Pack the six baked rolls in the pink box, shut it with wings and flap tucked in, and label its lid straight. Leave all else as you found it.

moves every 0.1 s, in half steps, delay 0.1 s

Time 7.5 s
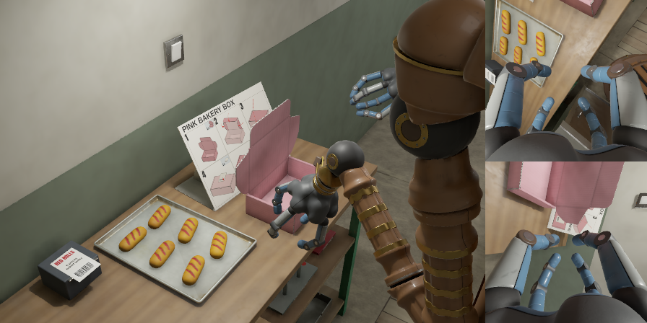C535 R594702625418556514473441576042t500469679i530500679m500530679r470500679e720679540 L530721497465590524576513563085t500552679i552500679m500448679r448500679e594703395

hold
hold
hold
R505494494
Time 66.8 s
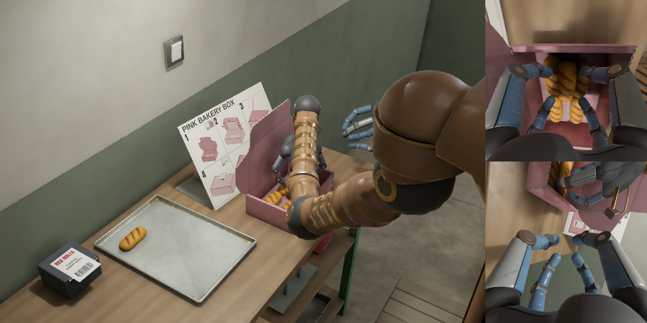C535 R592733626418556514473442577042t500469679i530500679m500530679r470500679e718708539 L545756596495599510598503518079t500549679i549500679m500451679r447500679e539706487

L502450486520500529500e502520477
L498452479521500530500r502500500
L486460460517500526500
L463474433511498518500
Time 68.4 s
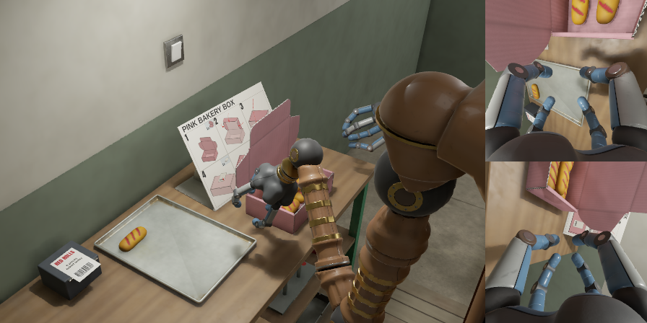C535 R592733626418556514473442577042t500469679i530500679m500530679r470500679e718708539 L506736534456584533589536528079t500549679i549500679m500451679r450500679e561735430

L399508453
L394514470497498500500
L392518484497496497500
L392520499498496496500
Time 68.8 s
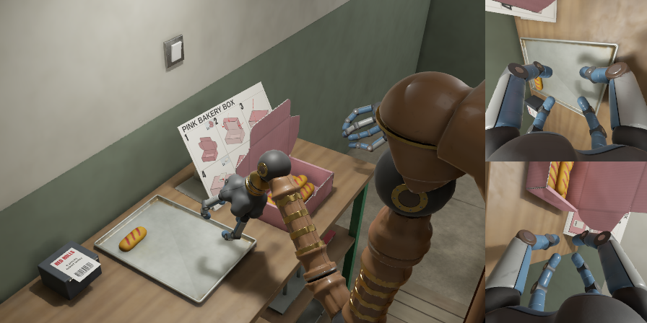C535 R592733626418556514473442577042t500469679i530500679m500530679r470500679e718708539 L483739526455584531588537529079t500549679i549500679m500451679r450500679e561735427

L394520506497498494500
L394520508497498494500e410480520
L394520508498498493500
L393522507498500493500
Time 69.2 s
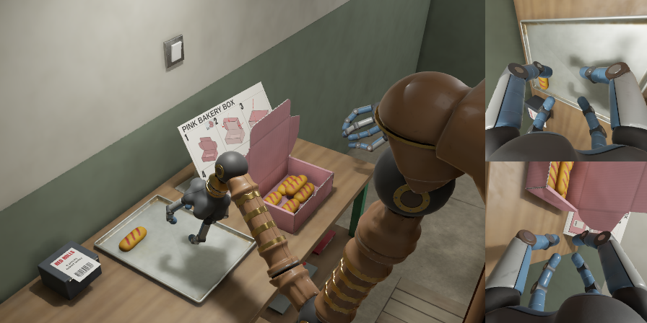C535 R592733626418556514473442577042t500469679i530500679m500530679r470500679e718708539 L459744527458587528589534530079t500549679i549500679m500451679r450500679e544732431

L393522510498500493500
L393522510497498494500
L401518509498498496500
L417516507498500496500
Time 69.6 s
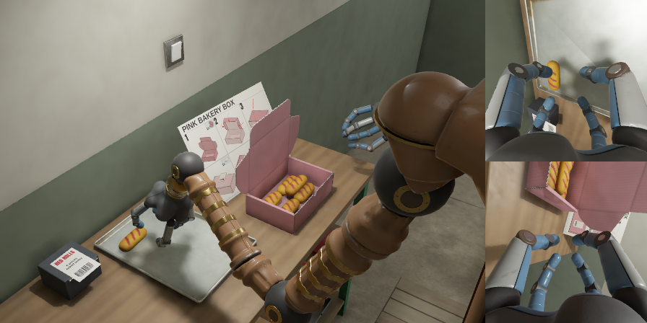C535 R591733626418556514473442577042t500469679i530500679m500530679r470500679e718708539 L435750530463589525591530530079t500549679i549500679m500451679r450500679e525726436

L435512505498500496500
L453508503
L475504501
L493500499
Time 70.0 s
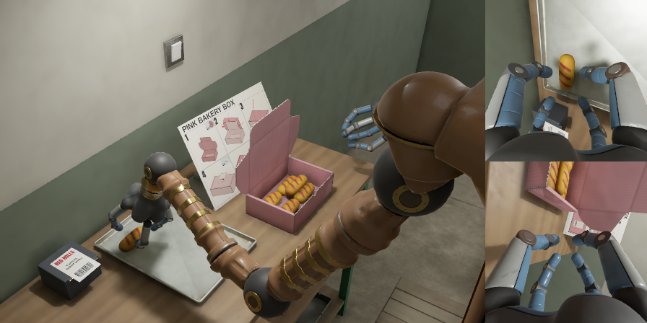C535 R591733626418556514473442577042t500469679i530500679m500530679r470500679e718708539 L422752531465591523591527530079t500549679i549500679m500451679r450500679e514719440

hold
hold
hold
hold
L495508506494500489500t500503500i503500500m500497500r498500500
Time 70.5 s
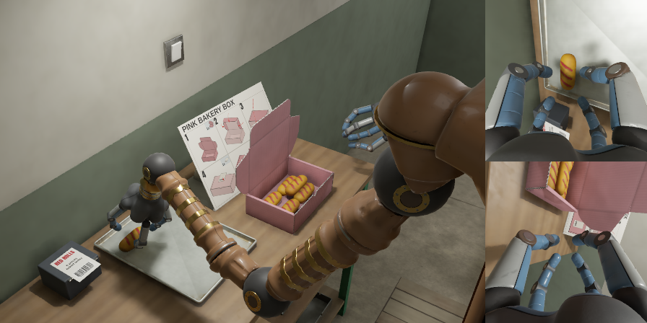C535 R592733626418556514473442577042t500469679i530500679m500530679r470500679e718708539 L422752531465591524591528530079t500549679i549500679m500451679r450500679e513719440

L486516512486500479500
L481516515484500477500i502500500
L482518513482502475500e433432549
L482520513482502472500
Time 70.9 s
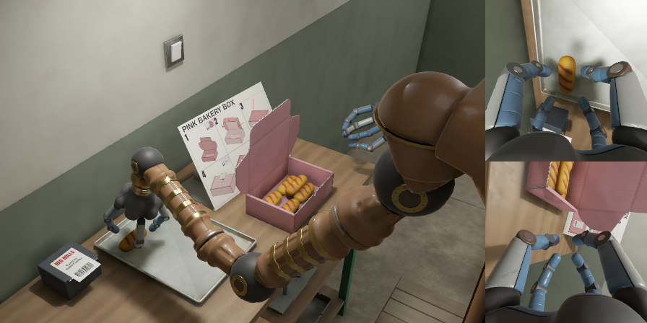C535 R592733626418556514473442577042t500469679i530500679m500530679r470500679e718708539 L419756533476596516594518528084t500552679i552500679m500448679r449500679e505711446

L485524510483500474500
L492530506488500481500
L497534500492500488500
L501532499494500492500
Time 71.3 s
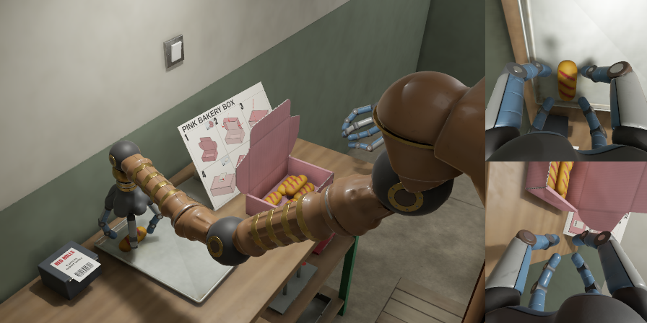C535 R591733626418556514473442577042t500469679i530500679m500530679r470500679e718708539 L416763536495600503597504526085t500552679i552500679m500448679r448500679e493696458

L501524499496500496500
L500512497
L500502497500500500500
hold
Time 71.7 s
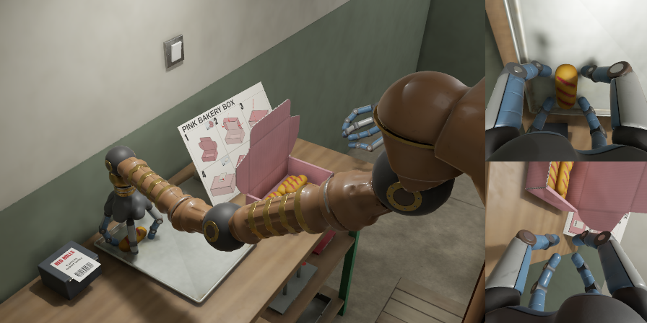C535 R592733626418556514473442577042t500469679i530500679m500530679r470500679e719708538 L417768536500600500597500526084t500552679i552500679m500448679r448500679e491691462

hold
Lt500497500i498499500m500503500r502500500
Lt500491500i492499500m500508500r508500500
Lt500488500i489500500m500512500r511500500
Lt500499500i499500500m500502500r502500500
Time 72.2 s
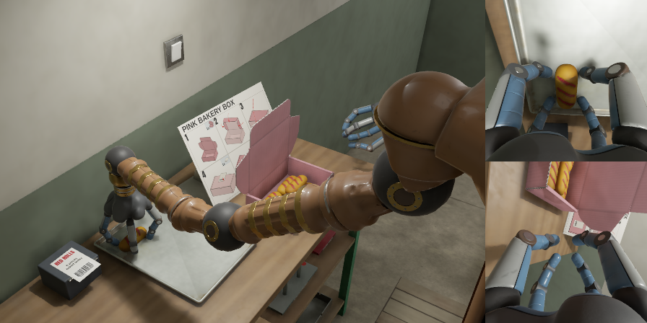C535 R592733626418556514473442577042t500469679i530500679m500530679r470500679e718708539 L417768536500600500597500526074t500546679i547500679m500453679r453500679e491691462

Lt500497499i495500499m500505499r505500499
Lt500497499i495500499m500505499r505500499
hold
hold
Lt500498500
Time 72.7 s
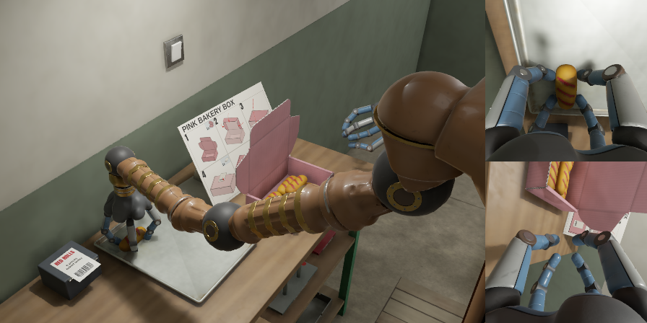C535 R591733626418556514473442577042t500469679i530500679m500530679r470500679e718708539 L417768536500600500597500526061t500541678i540500678m500460678r460500678e491691462

L501496499501500501500t500498500i498500500
L504476496505500507500m500502500r502500500
L507450493509500514500t500498500
L511434491513500518500i498500499m500503499r503500499
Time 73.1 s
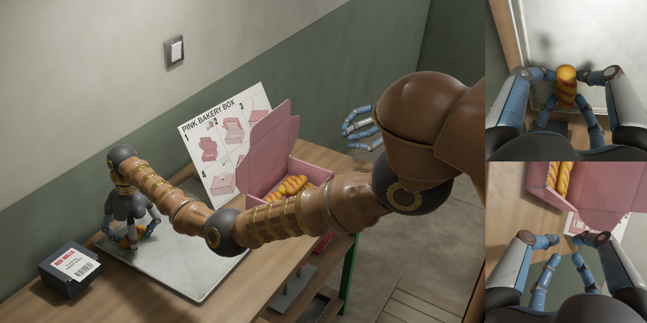C535 R591733626418556514473442577042t500469679i530500679m500530679r470500679e718708539 L417765536496600502597503526059t500539678i539500678m500461678r461500678e492694460

L518428489515500519500t500498499
L536432487512500519500t500498499i497500499
L555440488512502519500i498500500e544554459
L576456486512502517500m500502500e555558458
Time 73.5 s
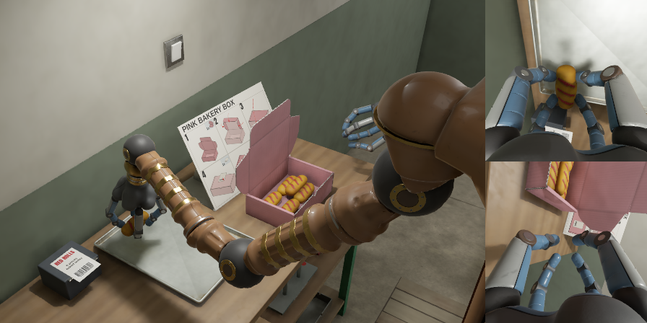C535 R592733625418556514473442577042t500469679i530500679m500530679r470500679e719708539 L422750534481597513595515526056t500538678i538500677m500462678r462500678e500707450

L596472482509500514500t500499500e569558463
L605482483506500511500
L608484483506502511500
L608484483506502511500r502500500
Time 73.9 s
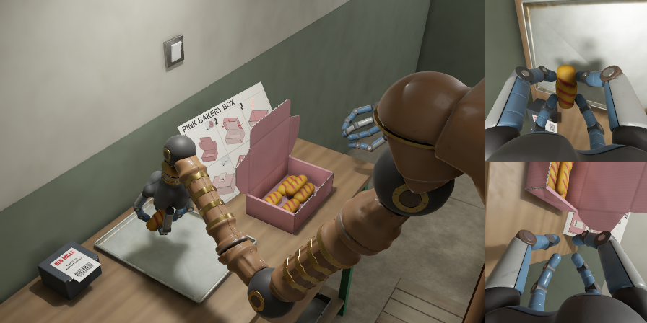C535 R592733626418556514473442577042t500469679i530500679m500530679r470500679e718708539 L443743531471593520593523527055t500537678i538500678m500463678r462500677e516720440

L608484483506502511500t500499500
L607486482506502511500
L608486480506500511500
L608486483506500511500r501500500
